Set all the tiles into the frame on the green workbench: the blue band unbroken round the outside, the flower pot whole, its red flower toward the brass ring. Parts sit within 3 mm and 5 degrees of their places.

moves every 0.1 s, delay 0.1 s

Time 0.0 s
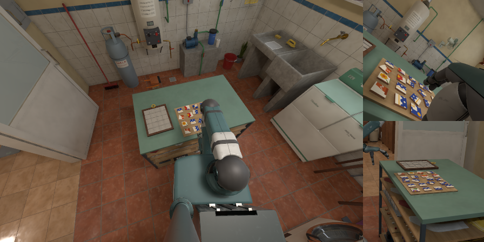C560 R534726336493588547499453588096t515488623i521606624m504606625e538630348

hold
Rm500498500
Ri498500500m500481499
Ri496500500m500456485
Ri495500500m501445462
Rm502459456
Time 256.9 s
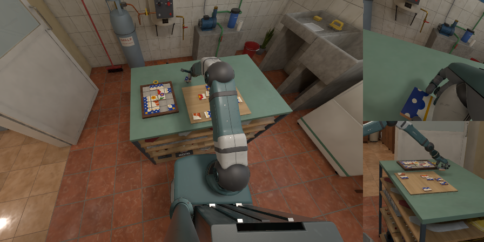C560 R507668447470595507523500597029t516517608i516577608m506545563e530572340

R445500486500492500500
R445500485500492500500
R445500483500491500500
R446500482500491500500
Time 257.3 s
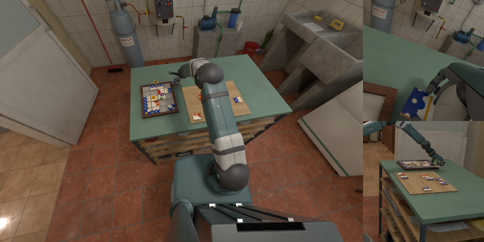C560 R484668441469595503510500599029t516517608i516577608m506545563e521572338

R447501480500492500500
R448501478500492501500
R448501476500491500500
R449501475500491500500
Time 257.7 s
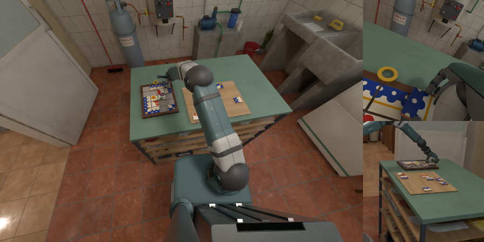C560 R463668432469595500498500600029t516517608i516577608m506545563e512572335

R451501474500492500500
R453502473500492500500
R455502472500492500500
R462503475500493500500
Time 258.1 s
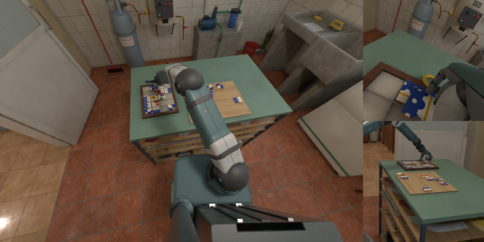C560 R445669422470595496487500599029t516517608i516577608m506545563e505572332

R470503480500495500500
R480503486500497500500
R487502491500498500500
R494501496
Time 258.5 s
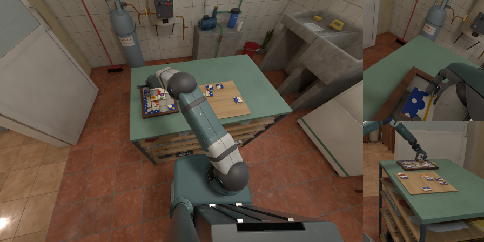C560 R433670414470595494479500598029t516517608i516577608m506545563e500573329

hold
hold
R499502500500501501500
R499504500500502502500
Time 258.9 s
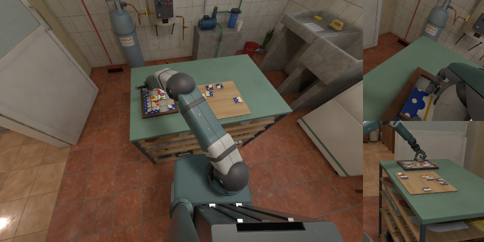C560 R431671413470595493479500598029t516517608i516577608m506545563e499574328

R499507500
R500507500
R500506500
R500503500t499514495i502486495
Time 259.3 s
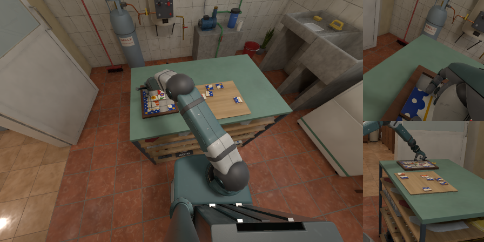C560 R431674413468595494480500598029t516517608i516577608m506545563e499575329

R500502500t500505499i501495499
Rt500501500i500499500
Rt500500501i500499500
hold
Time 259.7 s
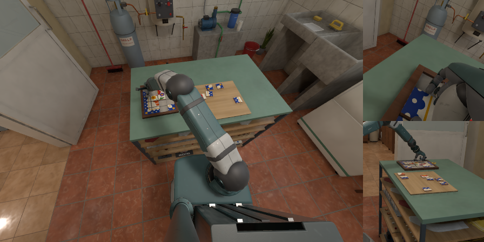C560 R431674413468595494480500598030t516517608i516577608m506545563e498576329

Rt500502500i501496499m500498510
Rt500508498i502490497m500498508
Rt501515496i503484494m500499503
Rt501523494i503478491m500500497
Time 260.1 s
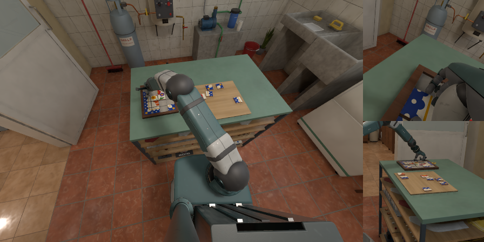C560 R431674413468595494480500598028t517516608i516577608m506543570e498576329

Ri503478490
R501498500t501523493m500500497
R501495500m500500497
Rm500500497
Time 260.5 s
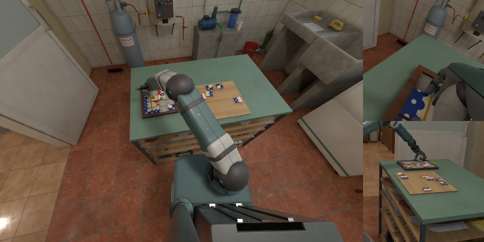C560 R431673413468595493480500598028t516516609i516577608m506543566e499575329

hold
R500502500t501524491i504478491m500501498
R500504500
R500504500
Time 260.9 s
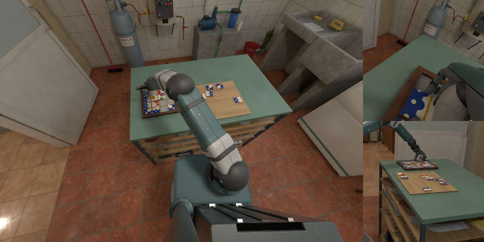C560 R431673413468595494480500598029t516517609i516577608m506544563e499575329

R500504500t501523492i503479492m500501499
Rt501521492i503480492
Rt501520493i503481493
Rt501519494i503482493
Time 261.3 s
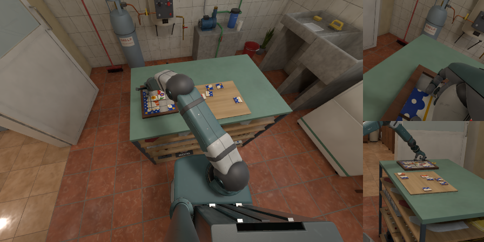C560 R431674413468595494480500598029t516517608i516577608m506545562e498575329

Rt501517495i503483494
Rt500514496i502485495
Rt500510497i502489497
hold
Rt501516496i503484494
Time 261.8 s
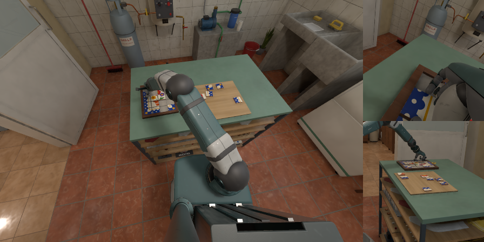C560 R431674413468595494480500598029t516517608i516577608m506545562e498575329

R501501500t500517496i502483494
R500498500t501518494i503481493
R500495500
R500495500
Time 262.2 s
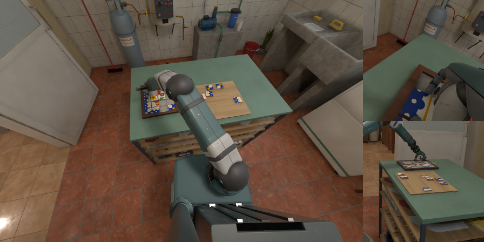C560 R431673413468595493480500598029t517517608i516577608m506545562e499575329

Rt501520492i503479491
R500502500t501523491i503476489
R500504500
R500504500i504475489
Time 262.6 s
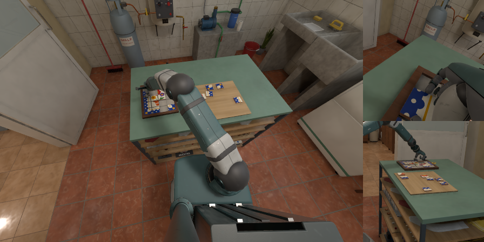C560 R431673413468595494480500598029t517517608i516578608m506545562e499575329

R500504500t501522491i504477490
Rt500518493i503480492
Rt500515494i503482494
Rt500513495i503484495
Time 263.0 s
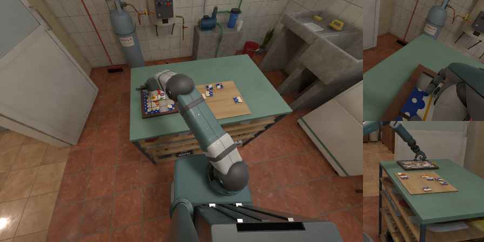C560 R431674413468595494480500598029t517518608i516578608m506545562e498575329

Rt500512496i503485495
Rt500511496i502485495
Ri502486495
Rt499508498i501489497
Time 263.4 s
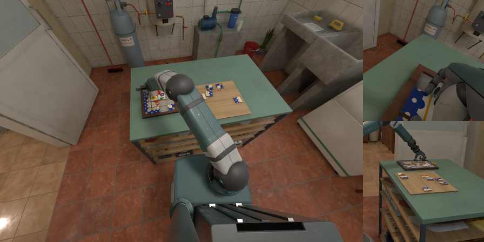C560 R431674413468595494480500598029t517518608i516578609m506545562e498575329

Rt500503499i501496499
R500500501t500499501i500501502
Rt500497502i500503505
Rt499496503i500504507
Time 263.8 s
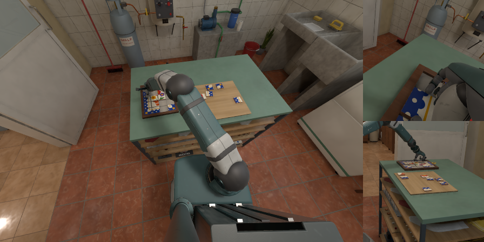C560 R431674413468595494480500598029t517517608i516578610m506545562e498575329

Ri500502502
Rt499496503
R501500499t499496503
R502499500t499495503
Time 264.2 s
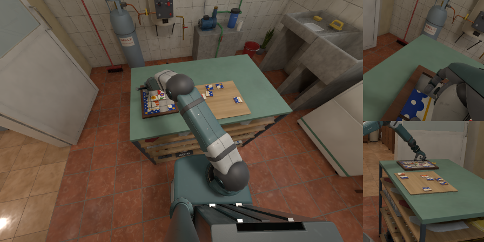C560 R431673413468595494480500598032t516515610i516581614m506545562e498575329

R505495502500500499500
R511491506501500498500t499495501
R524489514502500497500t500496502m500499502
R536490520503500496500t499502496i499499496m500499512
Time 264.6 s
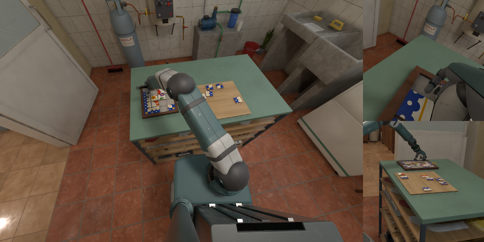C560 R434671415470595494479499598037t516510612i516581613m506545563e501573329

R544492524503500495500t499506498i499497499m500499511
R549495525503500494500t500504496i500499497
R552496524503500494500t500506499i500495499m500500501
R553496523503501494500t500499500i500501500m500500501
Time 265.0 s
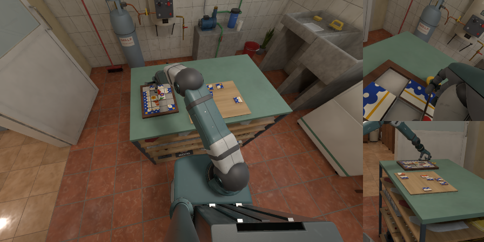C560 R453668425477597499480497598031t515515609i516579610m506544574e509570332

R554497521503501494500t500499500i500502500
R554499519503500493500
R555499518502500493500i500501499
R555498516502500493500
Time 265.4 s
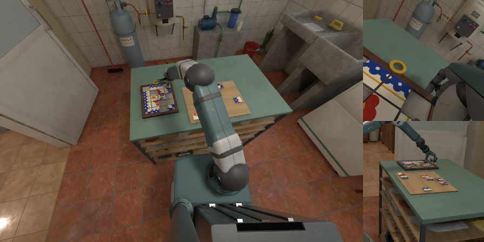C560 R474667433486599503480494598032t515514609i516580610m506544574e518569335

R556498514502501493500
R557499512502501493500
R557500511502500493500
R557501509502500493500
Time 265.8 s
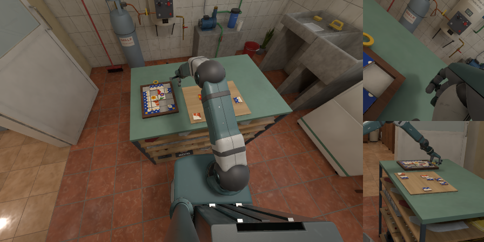C560 R497666439496600506480493598032t515514609i516580610m506544574e527567337

R557501507501500493500
R558501504500501493500
R558501502500500493500
R558501501501500493500
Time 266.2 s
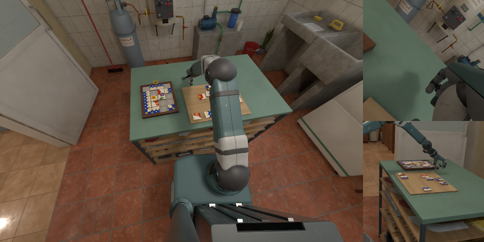C560 R518667442505600507480494598032t515514609i516580610m506544574e534567338

R558501500501500493500
R558501498500500493500
R558502495499500493500
R557503493499500493500
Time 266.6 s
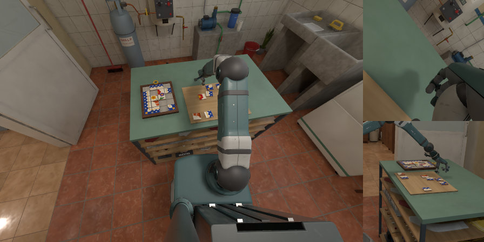C560 R545667441517598508480496598032t515514609i516580610m506544574e545565338

R556504492500500493500
R553504491500500493500
R546505490499500494500
R537505491499500495500
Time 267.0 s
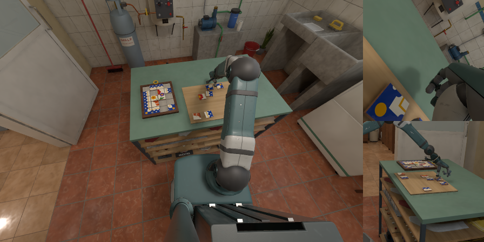C560 R567669438526596507480498598032t515514609i516580610m506544574e553565337

R525505494
R515505496500500498500
R507503498
hold
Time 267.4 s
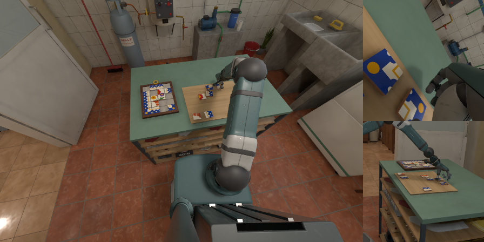C560 R576671436530595507480500598032t515514609i516580610m506544574e556566337

hold
hold
R501505500
R501510501
R501511501
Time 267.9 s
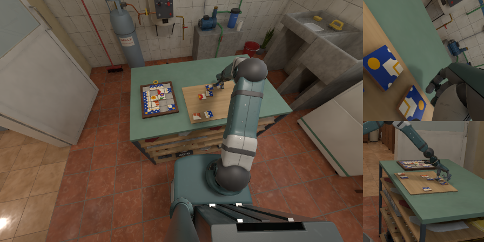C560 R577672436531595506480500598032t515514609i516580610m506544574e557567337

R501508500
R500505499
R500503500500501501500
R500501500499504503500
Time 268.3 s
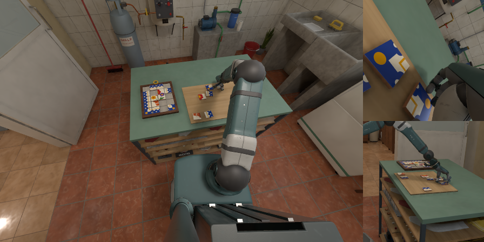C560 R577675436531595507480500598032t515514609i516580610m506544574e557568338

R501500500499507506500
R501500500499511509500
R501500500499513511500
R501500501500514511500
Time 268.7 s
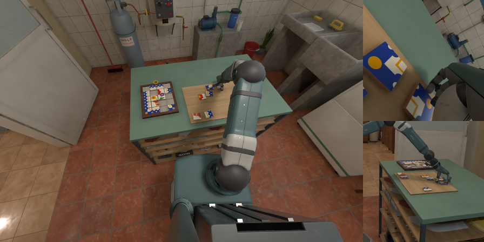C560 R577676436521598502492500600032t515514609i516580610m506544574e558569338

R501500500500515511500
R501500500501515511500
R502500500501515511500t500501499i500499500
R502500500502515511500t501507500i501492499m500500499
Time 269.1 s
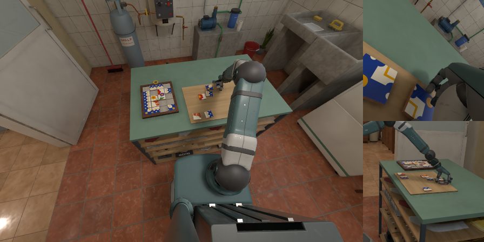C560 R576676436506600500513500599032t515514609i516580610m506544574e559570338

R502500500503515511500t501514497i502485495m500500497
R501500499503515510500t502519496i503482493
R501501499503515510500t501517496i502484494m500500497
R501501499504515510500m500500497
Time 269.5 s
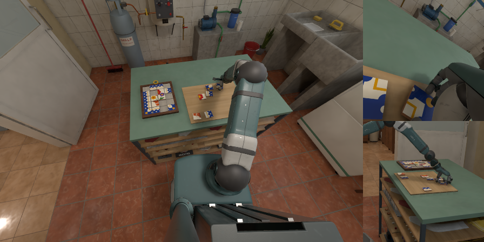C560 R576676436492600503532500595029t516516609i516577609m506544572e559569338

R501501499505514510500t501516496i503485494m500500497
R501501499505512508500t501515496m500500497
R501501500504509506500t501511497i502489496
R500500500501502501500t500504499i500496499m500500501
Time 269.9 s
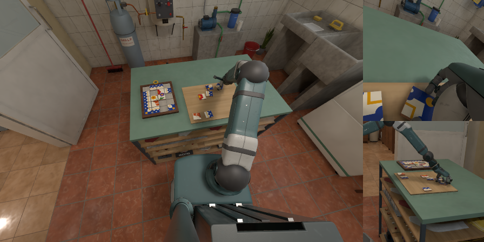C560 R576675436479597513552500586029t516516609i516577609m506544568e560568337

R499499500498496497500t499500500i499500500
R499498500497492494500
R499498501497490493500
R499497501497491494500
